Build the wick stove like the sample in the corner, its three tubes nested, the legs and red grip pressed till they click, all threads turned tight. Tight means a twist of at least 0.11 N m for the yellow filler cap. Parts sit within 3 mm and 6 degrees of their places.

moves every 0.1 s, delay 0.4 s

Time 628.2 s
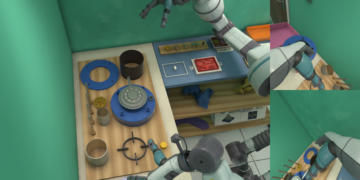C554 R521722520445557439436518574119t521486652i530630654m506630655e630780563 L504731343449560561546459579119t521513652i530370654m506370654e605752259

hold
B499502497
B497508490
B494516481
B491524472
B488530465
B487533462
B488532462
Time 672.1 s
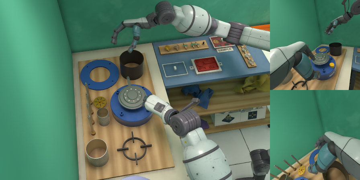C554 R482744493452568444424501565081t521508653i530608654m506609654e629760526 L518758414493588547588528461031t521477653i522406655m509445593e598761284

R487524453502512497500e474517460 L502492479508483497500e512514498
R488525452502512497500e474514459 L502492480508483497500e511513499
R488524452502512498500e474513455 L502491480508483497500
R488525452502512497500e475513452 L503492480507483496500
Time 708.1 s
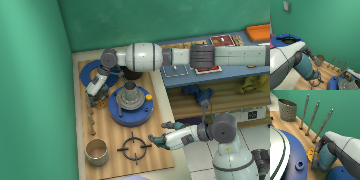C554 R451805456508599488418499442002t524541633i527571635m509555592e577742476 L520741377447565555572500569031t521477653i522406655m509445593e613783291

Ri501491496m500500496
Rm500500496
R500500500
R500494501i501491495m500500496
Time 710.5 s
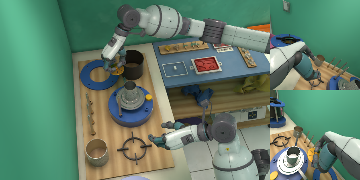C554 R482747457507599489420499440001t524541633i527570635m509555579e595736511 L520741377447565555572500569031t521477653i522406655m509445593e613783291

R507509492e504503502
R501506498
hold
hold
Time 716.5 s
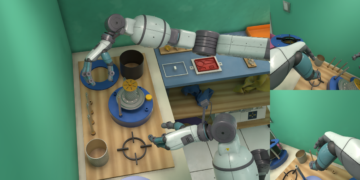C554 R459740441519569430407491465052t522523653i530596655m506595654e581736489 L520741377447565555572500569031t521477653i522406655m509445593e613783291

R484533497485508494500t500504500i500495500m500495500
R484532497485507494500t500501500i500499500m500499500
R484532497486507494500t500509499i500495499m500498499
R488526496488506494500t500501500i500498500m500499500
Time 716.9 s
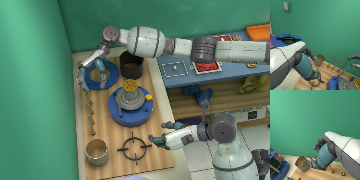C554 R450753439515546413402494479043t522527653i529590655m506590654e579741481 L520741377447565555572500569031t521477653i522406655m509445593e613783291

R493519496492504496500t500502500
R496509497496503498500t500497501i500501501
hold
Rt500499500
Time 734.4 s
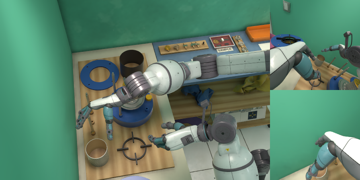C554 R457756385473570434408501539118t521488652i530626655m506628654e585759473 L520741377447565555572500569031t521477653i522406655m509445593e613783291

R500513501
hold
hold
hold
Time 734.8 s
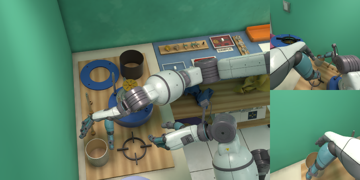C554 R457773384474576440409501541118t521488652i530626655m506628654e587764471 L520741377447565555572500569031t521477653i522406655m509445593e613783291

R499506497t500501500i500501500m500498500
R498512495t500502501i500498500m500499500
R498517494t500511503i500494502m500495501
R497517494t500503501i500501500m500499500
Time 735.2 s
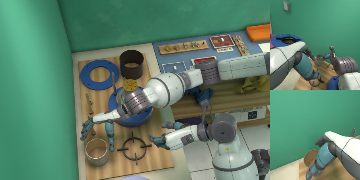C554 R457774385473576441409501542118t521488652i530626655m506628654e587765471 L520741377447565555572500569031t521477653i522406655m509445593e613783291

R498515495i499500500e500502496
R498512496t500511502i499492501m500496500
R499507499t501526503i499482503m500491500
Rt501533503i500479503m500488501
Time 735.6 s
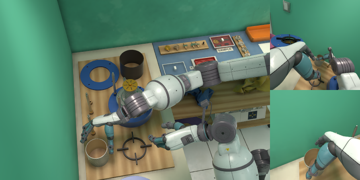C554 R456781382474576441409501542108t521495654i530623656m506624655e588767468 L520741377447565555572500569031t521477653i522406655m509445593e613783291

Rt500491498i501506499m500501500
Rt500484496i501508497m500507499
Rt500485497i500507498m500501499
R500502499t500499500i500501500m500495500
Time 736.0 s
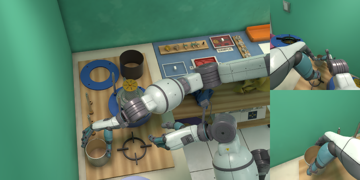C554 R456784381473576441409501542090t521506656i529617657m506617655e588767467 L520741377447565555572500569031t521477653i522406655m509445593e613783291

R499504498t500510502i500494502m500492500
Rt500503500i500496500m500499500
Rt500499499m500501500
Rt500497498m500501500
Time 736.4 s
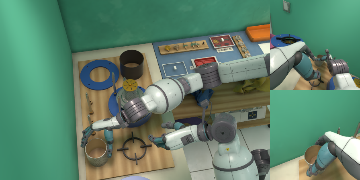C554 R456784381473576441409501542109t521492654i530624655m506619654e588767467 L520741377447565555572500569031t521477653i522406655m509445593e613783291

Rt500501499i500498499
Rt500503500i500496500
Rt500504500i500496500
Rt500504500i500495500
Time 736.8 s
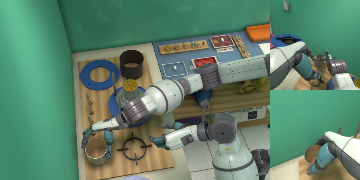C554 R456785381473576441409501542101t521497654i530619655m506617654e588767467 L520741377447565555572500569031t521477653i522406655m509445593e613783291

Rt500504500
Rt500504500i500495500
Rt500501500i500499500
Rt500505500i500496500m500498500
Rt500510501i500493501m500496500
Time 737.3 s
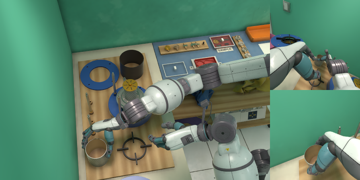C554 R456785381473576441409501542092t522502653i530613655m506617654e588767467 L520741377447565555572500569031t521477653i522406655m509445593e613783291

Rt500513501i500491501m500495500
Rt501514501i500490501m500495500
hold
Rt501512500
hold
R500499500
R501492501
R501481502500501500500
R502465504500503500500
R504453506500505500500e491485505
R506445508501506500500e490482506
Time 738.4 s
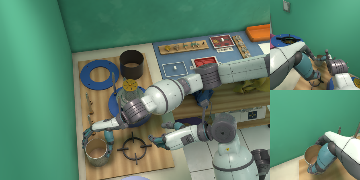C554 R456784381473576441409501542089t521504653i530612655m506614655e588767467 L520741377447565555572500569031t521477653i522406655m509445593e613783291

R506445509501506500500e489481504
R505444508500506499500e488480502
R505445507500506499500e487478500
R505444507500506500500e487476499
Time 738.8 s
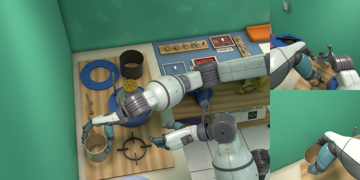C554 R457766383469576443412500548089t521504653i530612655m506614655e585762469 L520741377447565555572500569031t521477653i522406655m509445593e613783291

R505444507500506500500e487475498
R505445508500506500500e487474497
R506447509500506500500e488474497
R510456516501506500500
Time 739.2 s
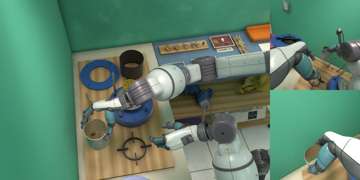C554 R459745387465576445416501555089t521504653i530612655m506614655e580753469 L520741377447565555572500569031t521477653i522406655m509445593e613783291

R515469525501506499500
R521484537500506499500
R525493546500506500500e514506535
R527501550500506500500e518509539
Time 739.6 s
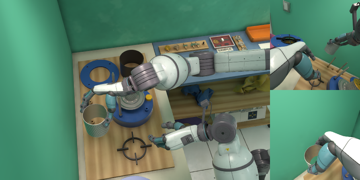C554 R462722391460576448422501562089t521504653i530612655m506614655e576743469 L520741377447565555572500569031t521477653i522406655m509445593e613782291

R527501550500506500500e520508538
R527500548500506499500e521507537
R527501548500506499500e523506537
R527505548500506499500e525507536
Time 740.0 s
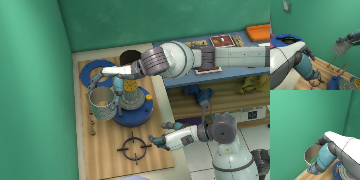C554 R472716410455576453429501570089t521504653i530612655m506614655e581745482 L520741377447565555572500569031t521477653i522406655m509445593e613783291

R526508547500506499500e527508535
R524520542501506499500e529512533
R520530535501505499500e531515530
R513534524500504499500e528516522
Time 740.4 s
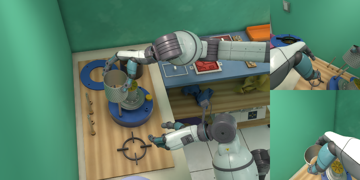C554 R483716427451576457434501576089t521504653i530612655m506614655e591748498 L520741376447565555572500569031t521477653i522406655m509445593e613783291

R507532514
R503535506
R501537502
R500540500e516516504
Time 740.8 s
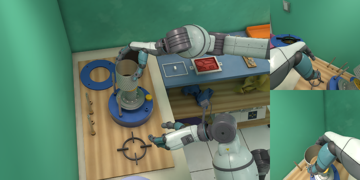C554 R493727445448576461441501581089t521504653i530612655m506614655e603754510 L520741377447565555572500569031t521477653i522406655m509445593e613783291

R500540500e516514504
R501534500e514512503
R501524500e510509502
R500513500e505505501
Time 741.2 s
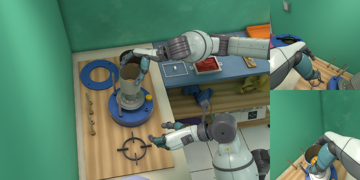C554 R493743446448576461442501581089t521504653i530612655m506614655e611761512 L520741377447565555572500569031t521477653i522406655m509445593e613783291

hold
R500499500t502513501i499490500
hold
hold
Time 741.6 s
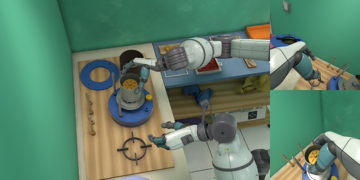C554 R493753446448576461442501581089t521504653i530612655m506614655e615765513 L520741377447565555572500569031t521477653i522406655m509445593e613783291

R500501500501501501500
R500503499
R500505499
R500504500
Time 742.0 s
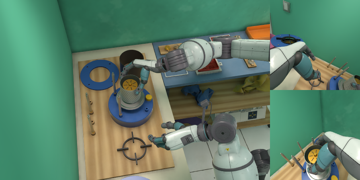C554 R493754446448576461442501581088t522504654i530612655m506614655e615765513 L520741377447565555572500569031t521477653i522406655m509445593e613783291

R500505500
R500505500
R500505500
R500504500
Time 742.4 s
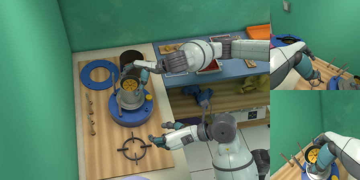C554 R493755446447576463442500582088t522504654i530612655m506614655e616766513 L520741377447565555572500569031t521477653i522406655m509445593e613783291

R500503500
Rt499513500
R500500500
hold
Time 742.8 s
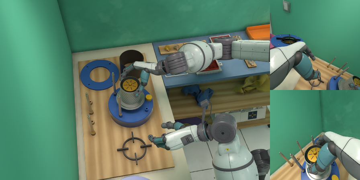C554 R493757446447576463442500582088t523504654i530612655m506614654e616766512 L520741377447565555572500569031t521477653i522406655m509445593e613783291

hold
R500500500
hold
hold
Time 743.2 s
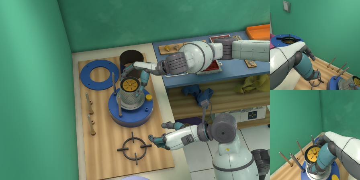C554 R493757446447576463442500582088t522504654i530612655m506614654e616766512 L520741377447565555572500569031t521477653i522406655m509445593e613783291

R500500500500499501500t500506500i500495500m500498500
Rt501500500i500500501m500499500
R500500500500499500500t500499500i500501500m500501500
R500499500
R502493502t500499500i500501500m500502500
R504486504
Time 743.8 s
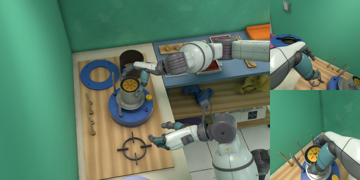C554 R493757446447576462442500581090t522503653i530613655m506614654e617766513 L520741377447565555572500569031t521477653i522406655m509445593e613783291

R508479508t500495500i500505500m500505500
R511477511t499491500i500508500m500508500
R511483513t499489500i500510500m500509500
R508493511t499494500
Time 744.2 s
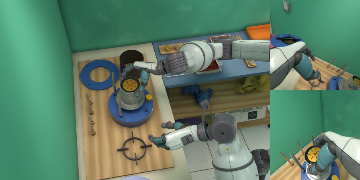C554 R494754447447576462441500581093t522501653i530615655m506616654e617765513 L520741377447565555572500569031t521477653i522406655m509445593e613783291

R504500507500499500500
hold
R500500500
hold
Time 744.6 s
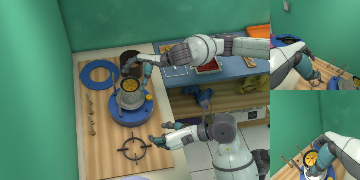C554 R498747451447576462441500581113t521491653i530625655m506624655e619763517 L520741377447565555572500569031t521477653i522406655m509445593e613783291

hold
Rt500499500i498500500m500492500
Rt500498499i496502499m500466492
Rt501496499i494503498m501438467
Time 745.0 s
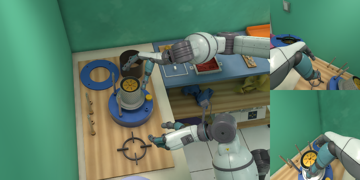C554 R499747452447576461441500581114t521491653i530626655m506625655e619762518 L520741377447565555572500569031t521477653i522406655m509445593e613783291

Ri494503498m503441448
Rt500497499m505465453
Rm503491473
Ri499505498m500497491
Rm500499493
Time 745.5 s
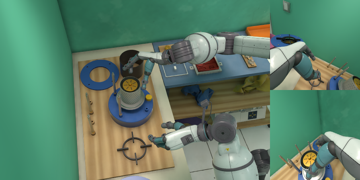C554 R499747452447576461441500581086t522488652i524624655m506565624e619762518 L520741377447565555572500569031t521477653i522406655m509445593e613783291

hold
hold
hold
hold
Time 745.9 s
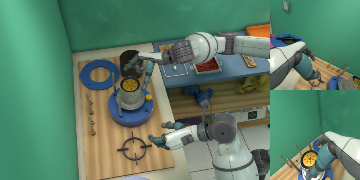C554 R499747452447576461441500581083t521486652i522624654m509554597e619762518 L520741377447565555572500569031t521477653i522406655m509445593e613783291

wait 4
R504498508t500505501i499499500e506494510
R509495518500499500500t500510502i499496500
R516491532500497500500t500513501i500493500
R522489541500496500500t500512501i500493499
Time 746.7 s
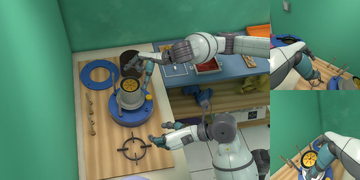C554 R499747452447576461441500580083t521486652i522624654m509554593e619762518 L520741377447565555572500569031t521477653i522406655m509445593e613783291

R525488547500496499500t500512500i500494498
R525488548500496499500t500511500i500494499e547468541
R522489548500495500500t500511500i500493500e549462539
R518490549500495500500t500511500i500491500e549460535
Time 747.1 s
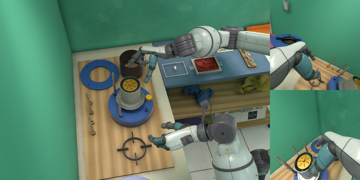C554 R506744466449576460438499578063t522500653i522614655m509554593e630757529 L520741377447565555572500569031t521477653i522406655m509445593e613783291

R512494550500496500500t500511500i500489500
R506496551500496500500t500510500i500489500
R502500552500496499500t500509500i500489500
R499502552500496500500t500509500i501489500
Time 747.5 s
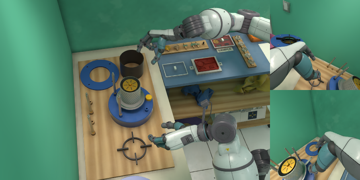C554 R515739487452576456432499574045t521514653i522604655m509554593e650742545 L520741377447565555572500569031t521477653i522406655m509445593e613783291

R496513546500496500500t500498500i500499500
R492525539500496500500t500503499i500495499m500500499
R488536530500496500500t500499500i500498500m500500501
R485544524500497500500t500504500i500495500
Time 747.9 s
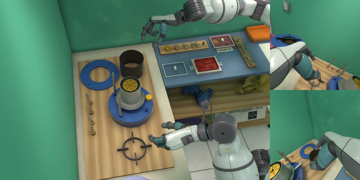C554 R516740508455576453428500569027t522525653i522591655m509554593e664730552 L520741377447565555572500569031t521477653i522406655m509445593e613783291

R484548521500497500500t500504500m500500501
R484548521500496500500t500502500i500498500
R485549521500496500500t500507499i501494499m500500497
R485548522500497500500t500501500i500499500m500501500
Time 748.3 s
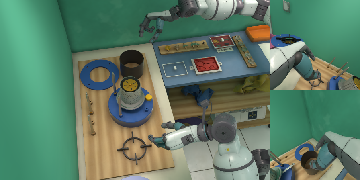C554 R512753519458576451424500565027t521525653i522589655m509554593e667735551 L520741377447565555572500569031t521477653i522406655m509445593e613783291

R484548521500497500500t500502500i500497500m500500499
R485545519501496501500t500499501i500503501m500500501
R488537515501497501500i500502500m500500501
R492525511
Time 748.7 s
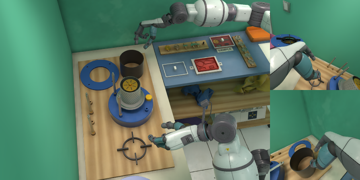C554 R505773529461576448420501560019t522530653i523585654m509554592e663743548 L520741377447565555572500569031t521477653i522406655m509445593e613783291

R496512506500500500500
hold
hold
hold
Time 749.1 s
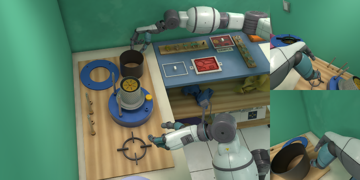C554 R500789536463576446418500557021t521529654i523587655m509554593e657752543 L520741377447565555572500569031t521477653i522406655m509445593e613783291

R500507499t500503499
R500514499t500506499i500496500
R500519500t500506500
R500518500
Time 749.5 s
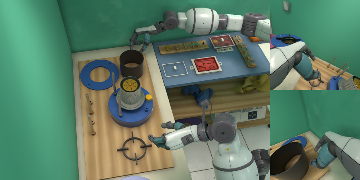C554 R500790536463576446418500557021t521529654i523587654m509554593e657752542 L520741377447565555572500569031t521477653i522406655m509445593e613783291

R500516500t500503500i500496500
R500514500501500500500t500504500
R500509500t500504500i501496500
R500506500t500504500i501496500
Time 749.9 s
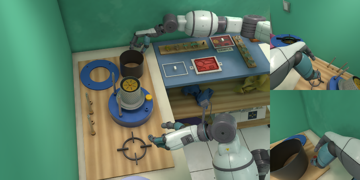C554 R500796536463576446418500557014t522535653i523584655m509554593e657755541 L520741377447565555572500569031t521477653i522406655m509445593e613783291

Rt500504500i501496500
R500501500t500504500i500496500
Rt500504500i500496500
Rt499500500i500501500
